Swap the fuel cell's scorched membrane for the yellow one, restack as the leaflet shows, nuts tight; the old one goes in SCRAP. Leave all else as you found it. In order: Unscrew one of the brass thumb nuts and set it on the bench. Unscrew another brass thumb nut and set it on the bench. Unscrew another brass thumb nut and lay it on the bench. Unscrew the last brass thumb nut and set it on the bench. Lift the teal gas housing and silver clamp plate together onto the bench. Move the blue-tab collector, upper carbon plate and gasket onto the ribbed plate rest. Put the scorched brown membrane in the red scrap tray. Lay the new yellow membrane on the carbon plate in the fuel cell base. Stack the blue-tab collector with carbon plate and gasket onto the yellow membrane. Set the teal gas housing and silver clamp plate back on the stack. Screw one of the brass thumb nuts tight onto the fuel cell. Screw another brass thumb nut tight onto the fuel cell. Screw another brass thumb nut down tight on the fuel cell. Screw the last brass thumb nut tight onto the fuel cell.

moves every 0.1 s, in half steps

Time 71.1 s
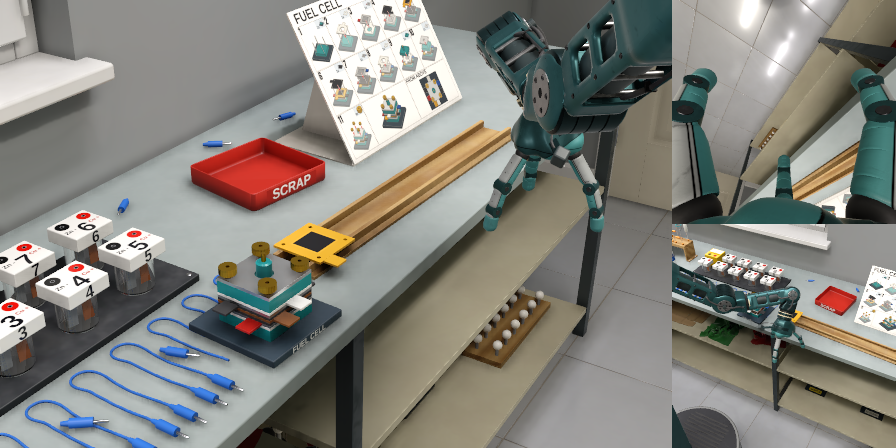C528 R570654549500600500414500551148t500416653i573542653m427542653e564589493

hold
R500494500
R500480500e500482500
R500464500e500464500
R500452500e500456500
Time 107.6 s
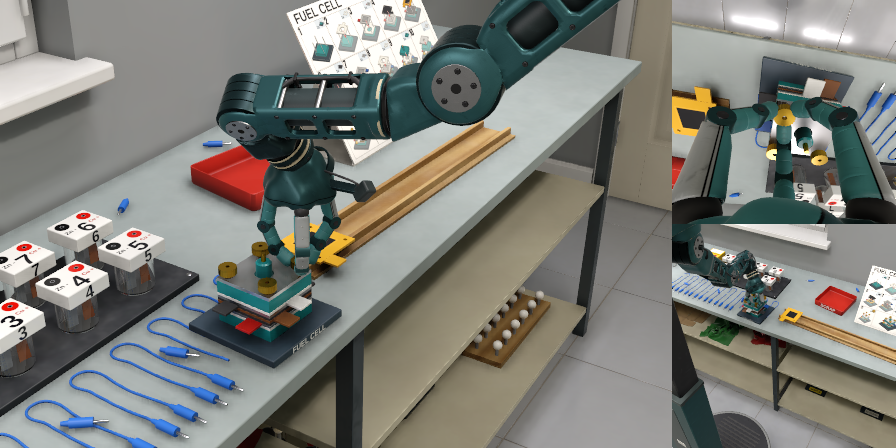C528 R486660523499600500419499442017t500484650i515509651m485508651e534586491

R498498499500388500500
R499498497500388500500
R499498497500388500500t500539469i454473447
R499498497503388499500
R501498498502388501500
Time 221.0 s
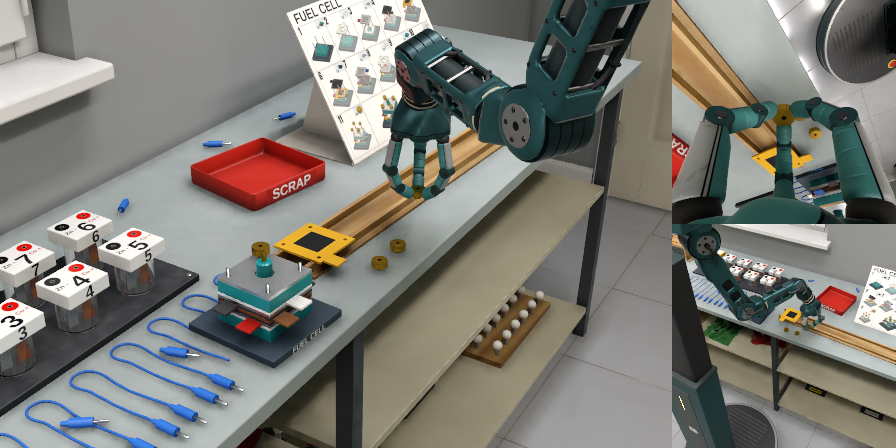C528 R531666584500600497489497401017t500483650i515508650m486508650e560604510

R500590500i456473449
R498574499i456473449
R500550500i456473449
R500526500i456473449
R501510498t500537471i458474452m541475456
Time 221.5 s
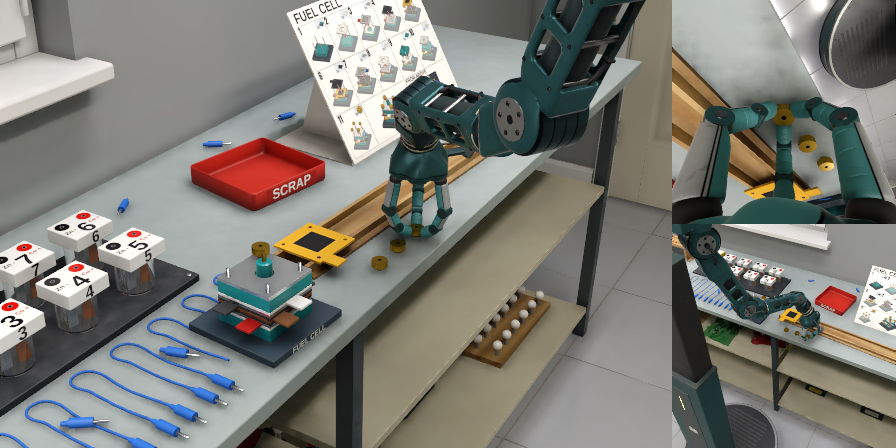C528 R531681584500600497489497401017t500483650i515508650m486508650e559603512

Rt500533477i461475461m538477465
Rt500529482i466478470m533480473
Ri466478469m533480472
Rt500516492i480487487m519488488
Rt500501500i499500500m501500500
Rt500499500i501500500m499500500
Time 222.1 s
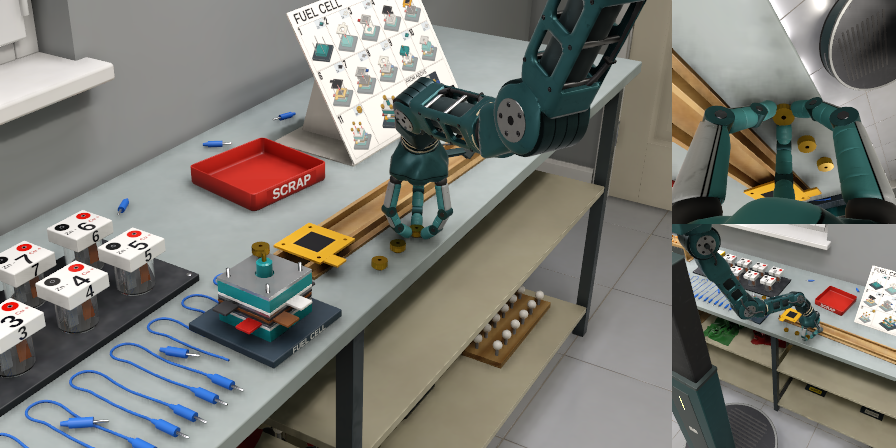C528 R531681584500600498489498401018t500482651i515509651m486508650e559603512

Rt500499499
Rt500499499i501500499m499500499
R499500502t500499499i501501499m499501499
R499498502t500493501i507504501m493504501
R500496500t500491502i509505502m491505502
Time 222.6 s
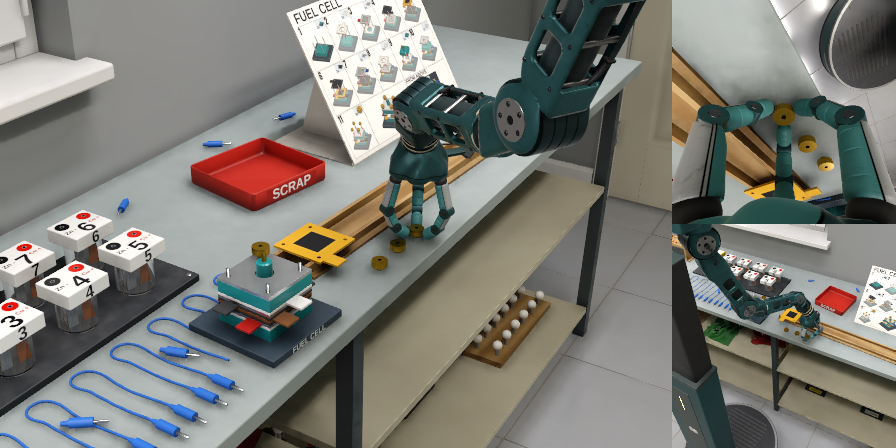C528 R530680584500600497489497401030t500476651i520512651m480511651e559603512

R500496500t500494502i506504502m493504502
hold
hold
hold
R500496500
R500490500e500490500
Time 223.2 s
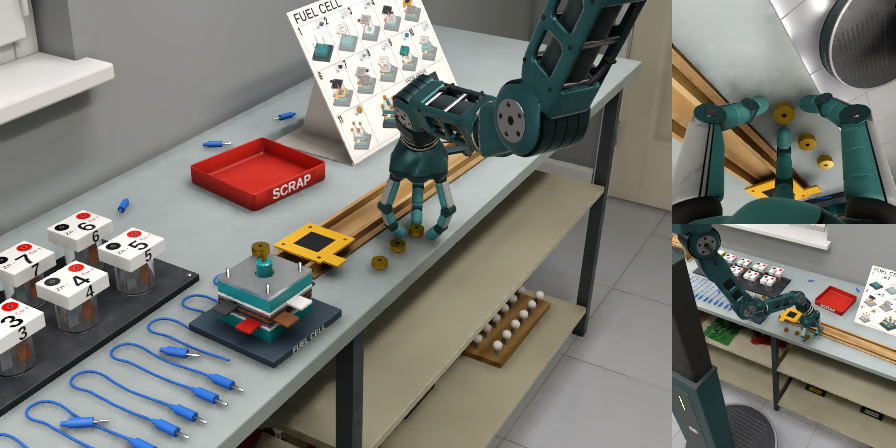C528 R530680584500600498489498401040t500472653i525514653m475514652e559603512

R501486498e499482502
R500490500
hold
hold
hold
hold
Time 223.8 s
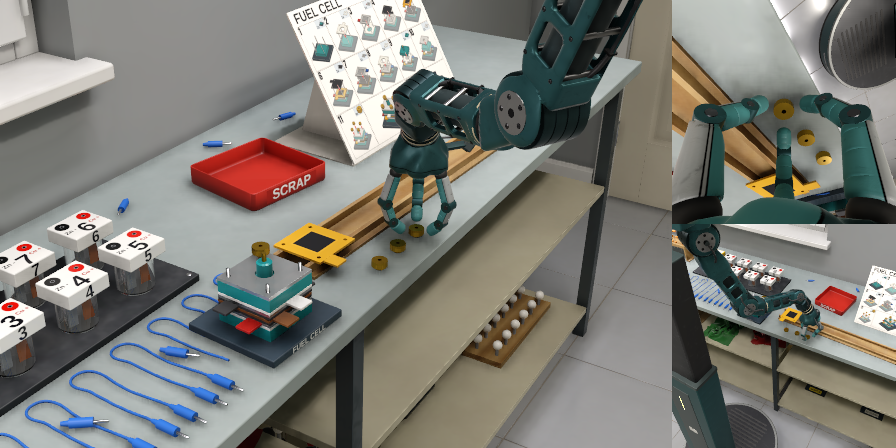C528 R530678584500600497489497401040t500472653i525514653m475514652e559601512

R501472498
R501440498
R500416500
R498406499
R491408492498498499500
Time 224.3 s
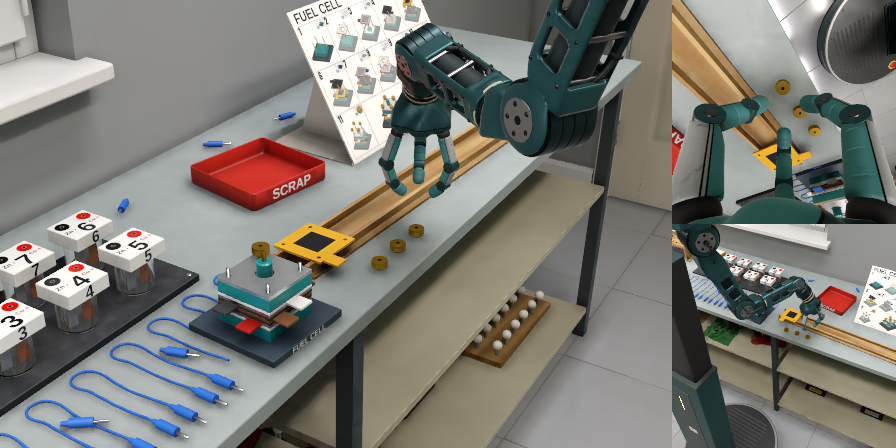C528 R530658583500600498489498401040t500472653i525514653m475514652e560602509

R478422482498494499500
R460446466500486500500
R442470450500480500500
R430488438500476500500
R424498434500472500500
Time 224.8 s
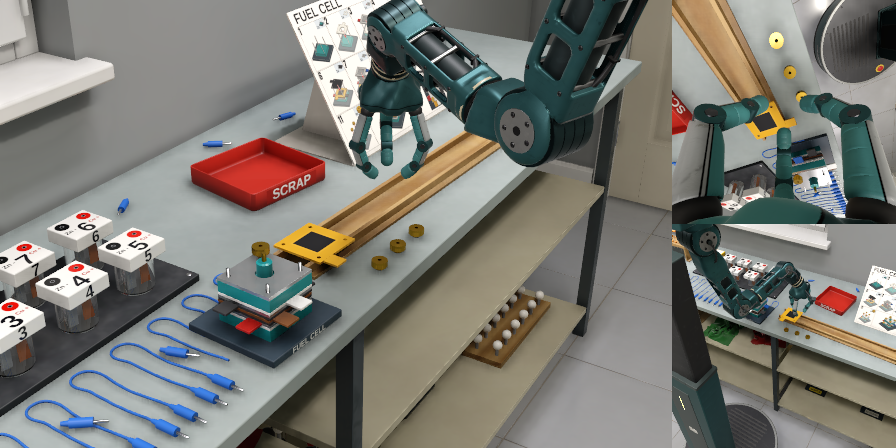C528 R516648571500600498507498400040t500472653i525514653m475514652e558603505

R420500431500472500500
R420500431499472502500
R421502430499472502500
R421500430500472500500
R420500431502472501500
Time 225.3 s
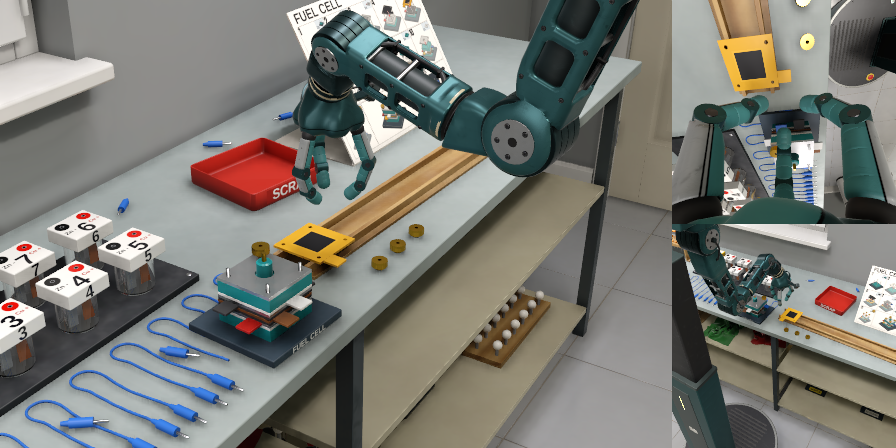C528 R494648552501600499533499406040t500472653i525514653m475514652e553603499

R420500431501472503500
R420500431499472502500
R424500434499474502500
R438500445499478502500
R454500460499484502500
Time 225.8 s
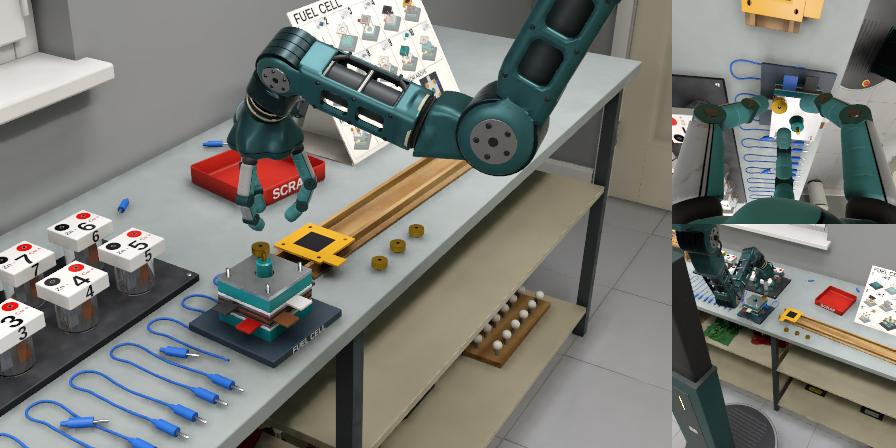C528 R476648536501600500553500415041t500472653i525514653m475514652e545601496

R476498478499490502500
hold
hold
hold
hold
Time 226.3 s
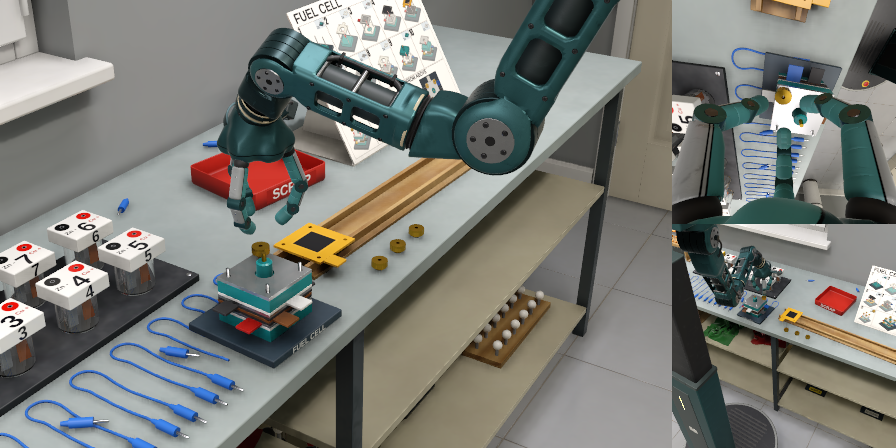C528 R472648533500600500557500418041t500472653i525514653m475514652e544601496

hold
R500508500500526500500
R500516500500554500500
R497520501501574498500
R497520501501586498500
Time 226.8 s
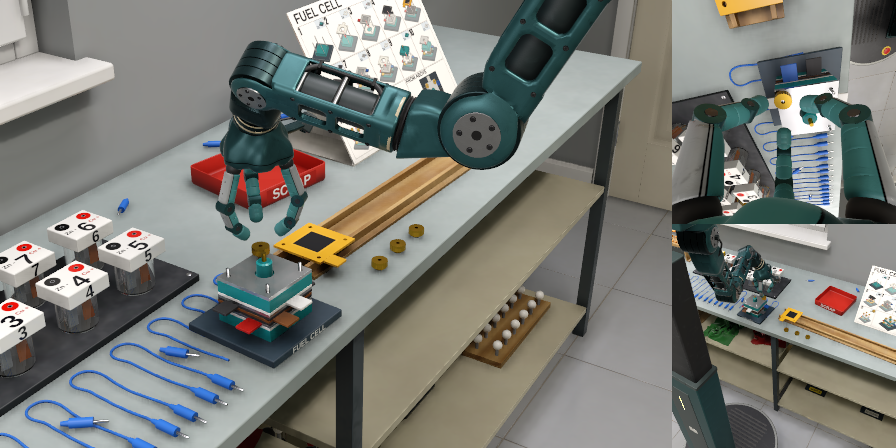C528 R473651533500600499525499403041t500472653i525514653m475514652e539599496

R497520501500586500500
R498520499500578500500
R500514500500572500500
R499508502502572501500
R496502502500588500500
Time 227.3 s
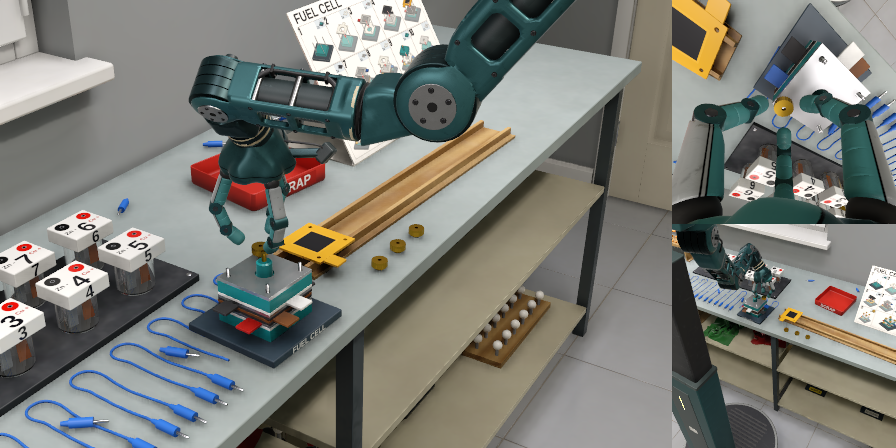C528 R472655533499600500445500416041t500472653i525514653m475514652e527592498

R494500501499604502500
R493500503499612502500
R495500504500614500500
R497498505500614500500
R501498503499614502500
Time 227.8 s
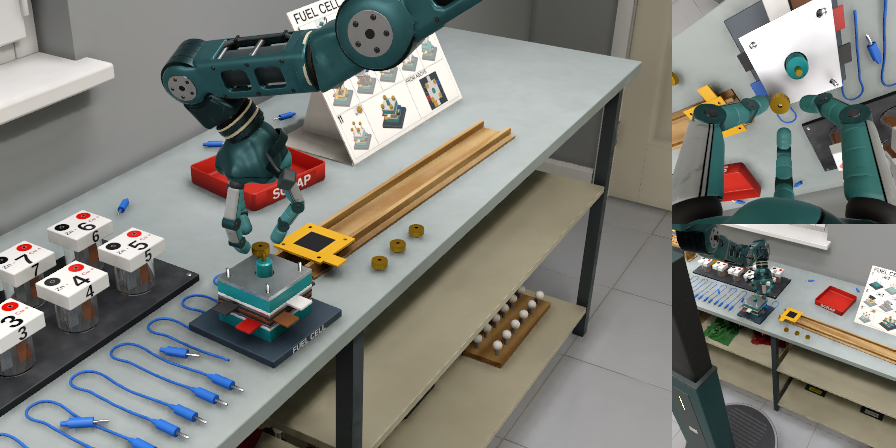C528 R471655534498600501400498507041t500472653i525514653m475514652e512575509

R502498501499614502500
R502500501497612501500
R502500501497612501500
R503502499497614501500
R504502498497614501500
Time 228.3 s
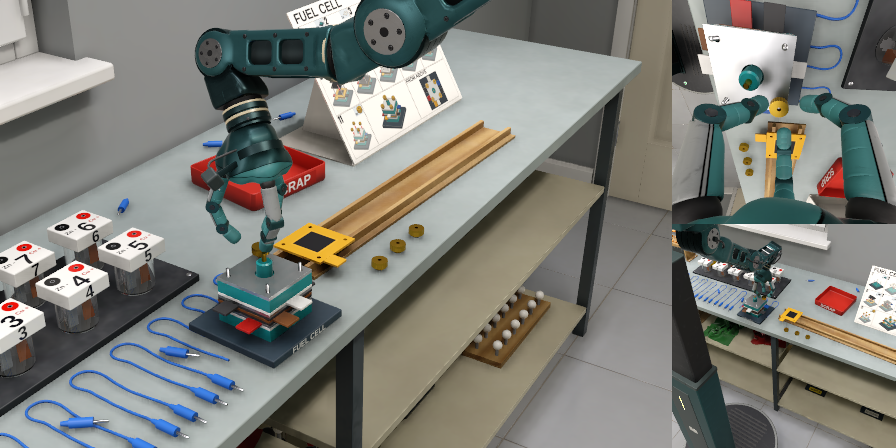C528 R471655534499600501459499591041t500472653i525514653m475514652e517577517

R506500499497614501500
R507500497498614499500
R507500497498614499500
R504502498500614500500
R503502499500610500500
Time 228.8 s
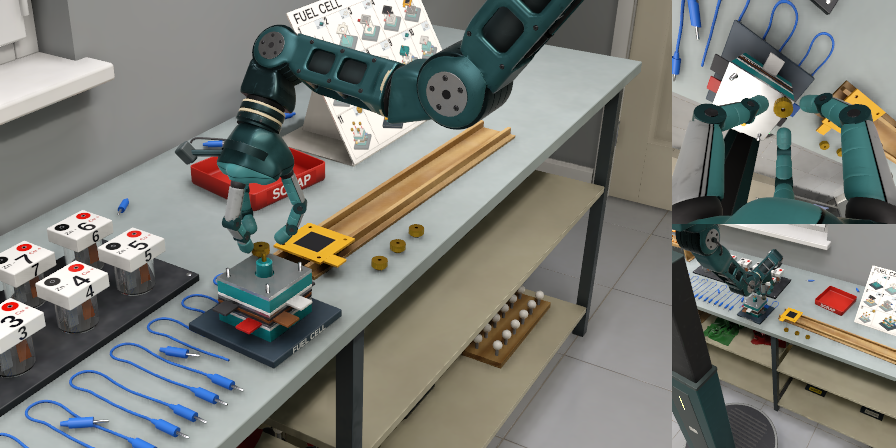C528 R472655533500600501562499579041t500472653i525514653m475514652e535593511

R501500498499596502500
R501500498500572500500
R501500498500540500500
hold
hold
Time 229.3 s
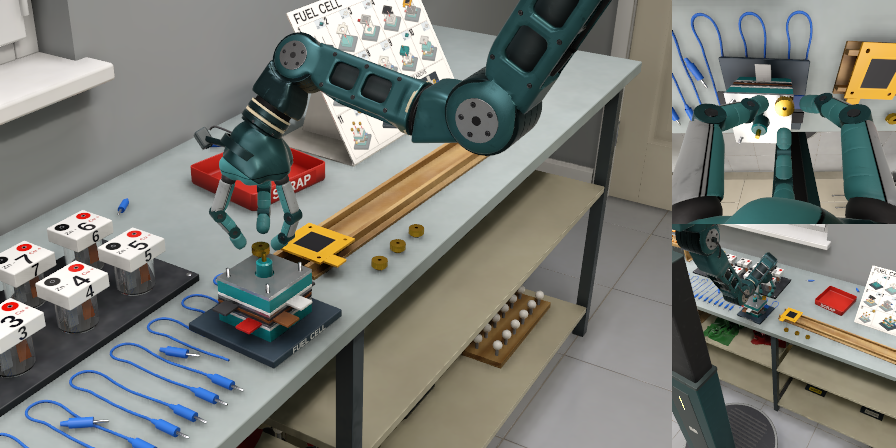C528 R472655533500600500590500544041t500472653i525514653m475514652e543599505

hold
R500516500t500503500i497498500m502499500
R500528500t500509500i493496500m506496500
R500520500t500512500i489494500m510494500
R499506502500496500500t500505500i495497500m509495500
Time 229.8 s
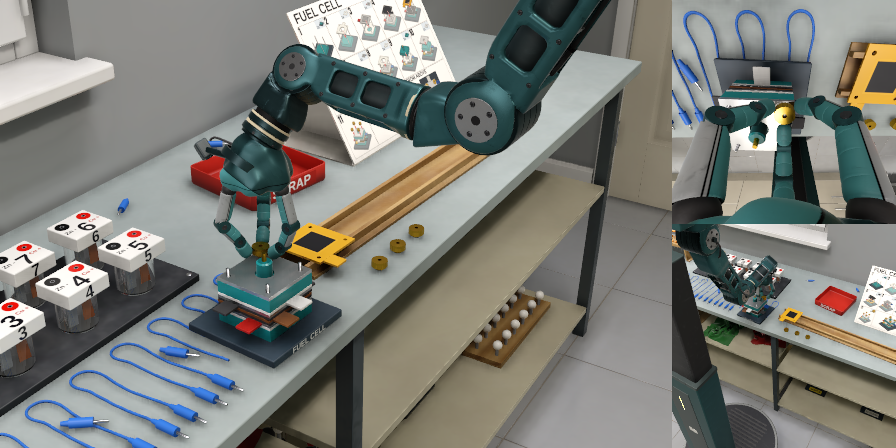C528 R472659533500600500589500545024t500481653i518510653m482510652e543599505

R499500502500478500500t500505500i495497500m504498500
R500500500500456500500t500509496i489494494m509495495
R500500500500434500500t500524487i472484480m527484481
R500500500500422500500t500528483i467481474m533481475
R500498500500428500500t500525485i470482477m530483478
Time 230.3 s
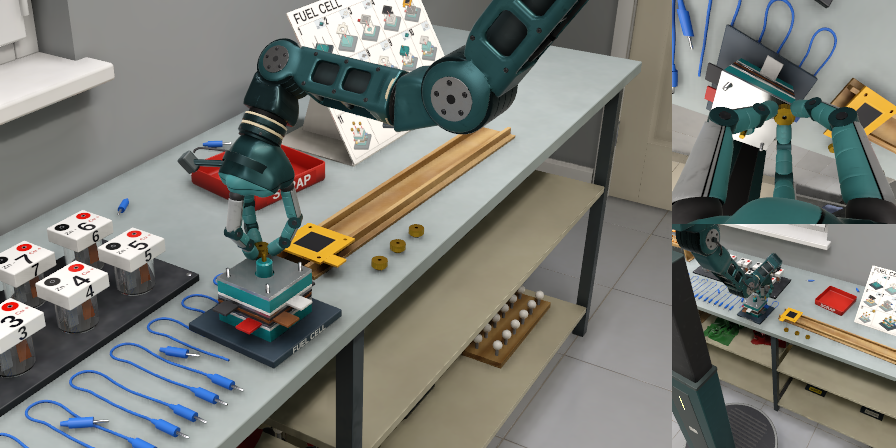C528 R472660533500600500554500584018t500484652i515509652m485509651e537594510

R500498500500444500500t500526484i468482476m531482476
R500498500500470500500t500528482i467481473m533481474
R500496500500490500500t500529481i464479471m535480471
Rt500530480i464479469m536479470
Rt500533477i461477464m539478465
hold
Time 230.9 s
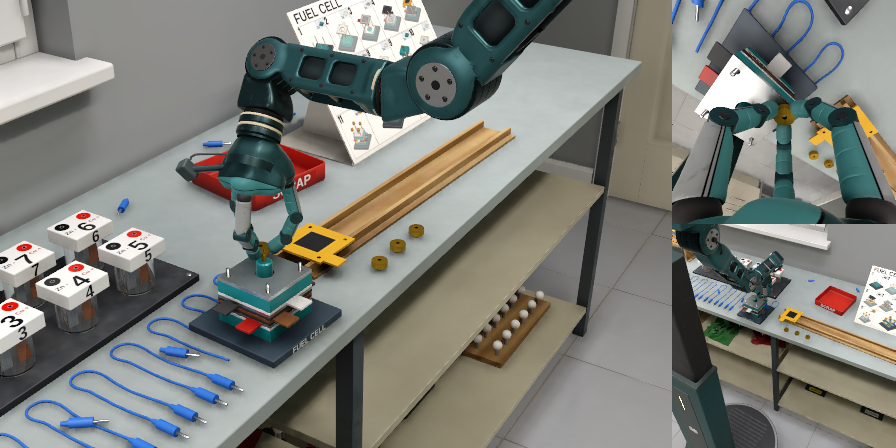C528 R472659533500600500537500593017t500484651i515509651m485509651e533591512

hold
R501496503
R501494503
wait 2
R499494502502472501500
R500494500502440501500
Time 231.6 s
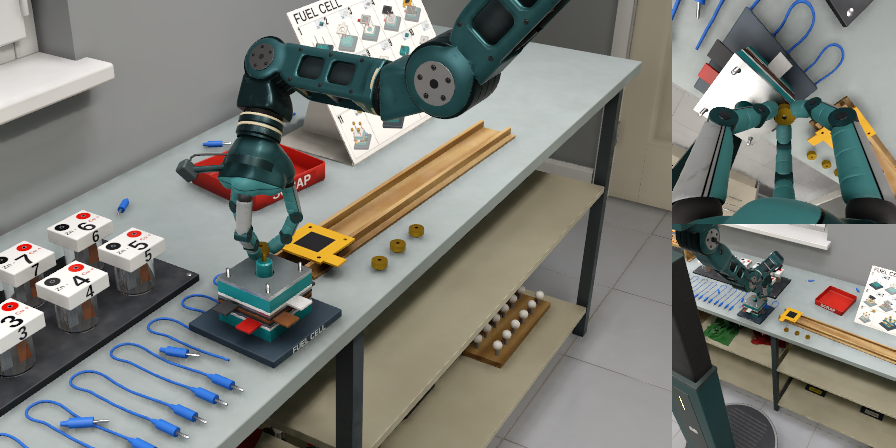C528 R472659533500600501529499596017t500484652i515508651m485509651e531590513

R502494501502416501500
R501494503502398501500
R501494503502390501500
R501494503502388501500
R499494502503388499500
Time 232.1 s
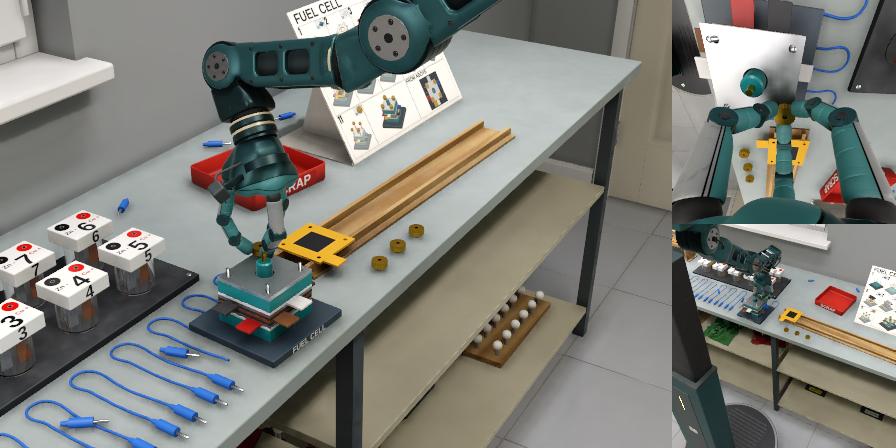C528 R472659533497600501441498581017t500484652i515509652m485509651e517577516

R499494502503388499500
R499494502503386499500
R499494502504388498500
R499494502504388498500
R498496503504388498500
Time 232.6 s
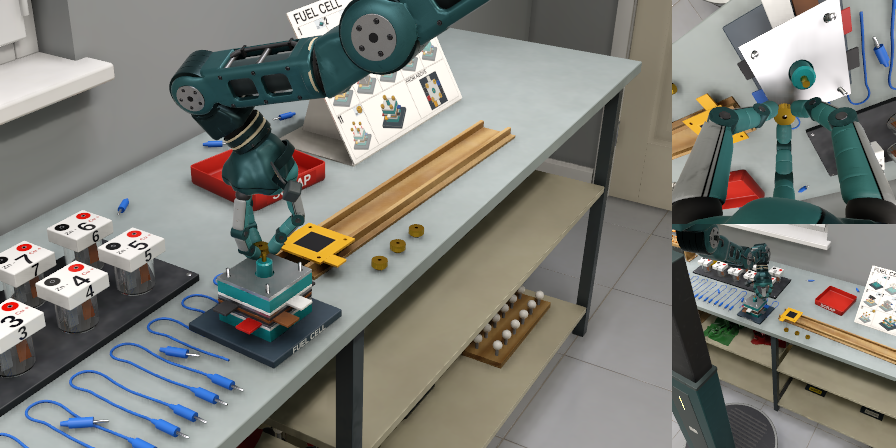C528 R473659533498600500401498488017t500484652i515509652m485509651e514578508

R496496502503388499500
R497494501501388498500
R497496501501390498500i461478465
R497496501502390501500
R497496501502388501500t500532478m537478467
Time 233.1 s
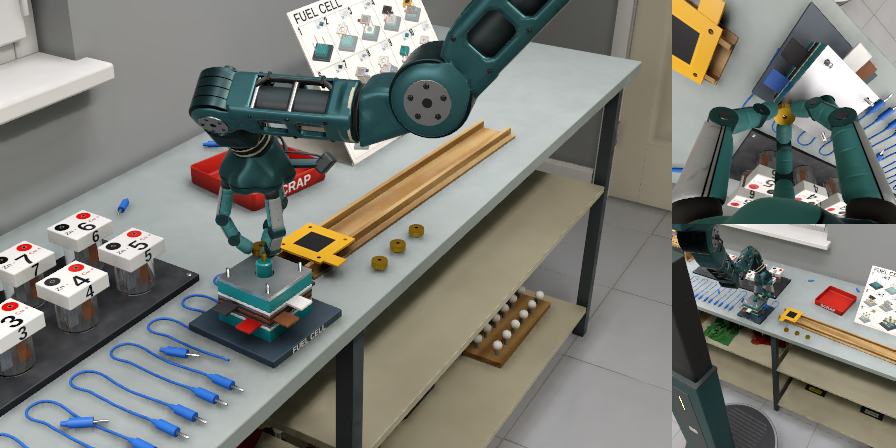C528 R472659533500600499461499408017t500484651i515509652m485509651e528592498

R498496499502390501500
R498496499499390502500
R500496500499392502500i462478466
R500496500501406503500
R500496500502430501500
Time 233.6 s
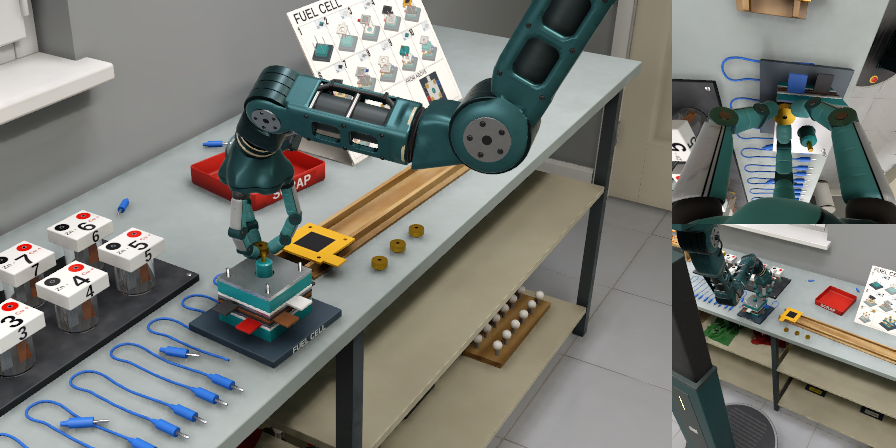C528 R472659533501600499556499417017t500484651i515509652m485509651e544601496

R499494502502460501500
hold
hold
hold
Rt500517491i478487486m522487486
R500496500t500501500i499500500m501500500
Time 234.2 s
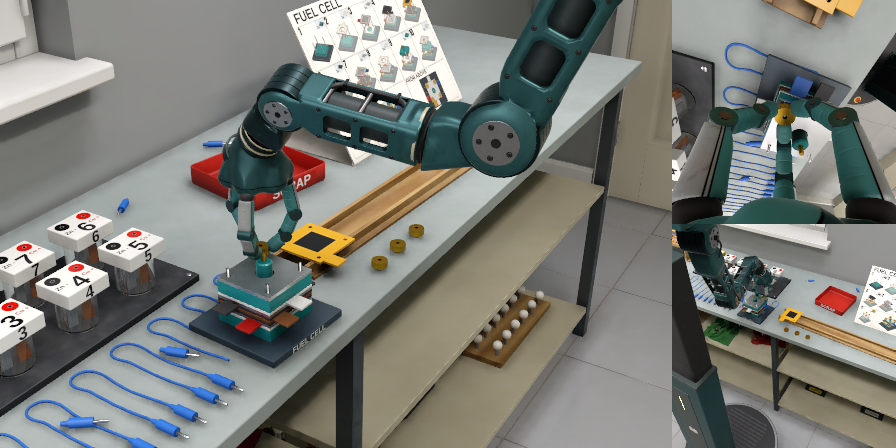C528 R472659533500600500570500429018t500484652i515509652m485509652e546601496

Rt500499500i501500500m499500500
R500496500t500499500i501500500m499500500
R500488500500506500500t500499499i501500499m499500499
R503482499500516500500t500498499i501501499m499501499
R503484499498536499500t500491500i507504499m493504500
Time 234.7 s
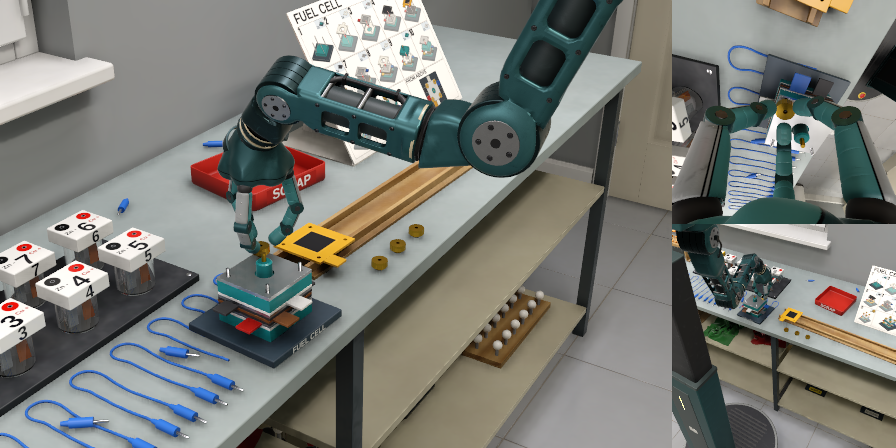C528 R472656533500600500566501425023t500482652i518510652m483510652e545601496

R501490498498556499500t500490501
R501494498499580497500i506503501
R501498498501598498500
R497500501500606500500
R497500501500608500500
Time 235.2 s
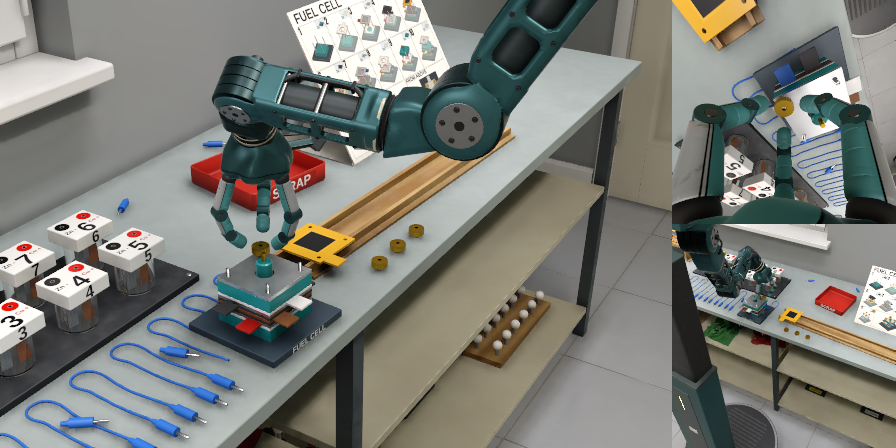C528 R472655533500600499484499401040t500472652i525514653m476514652e534596497

R497500501500606500500
R496500502500608500500
R496498502500608500500m499500500
R496498502500606500500
R498500503499606502500
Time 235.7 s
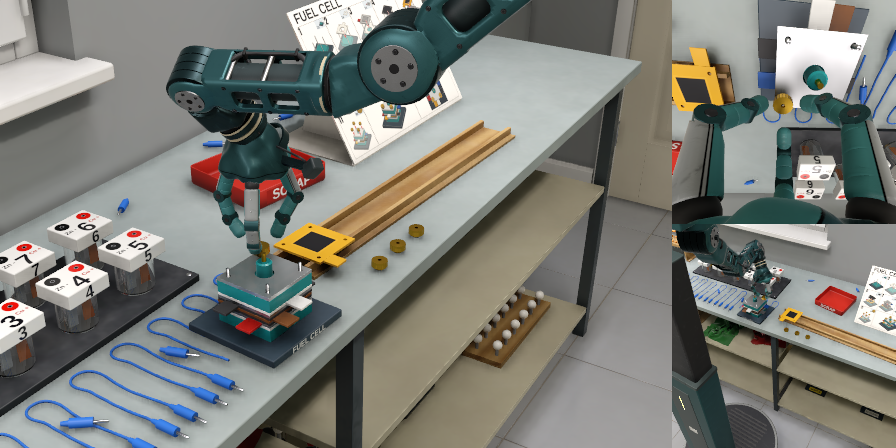C528 R471655533499600500412499452041t500472653i525514653m475514652e517583504

R498500503499608502500
R498498503499606502500
R499498502499606502500
R502500501497608501500
R502500501497606501500
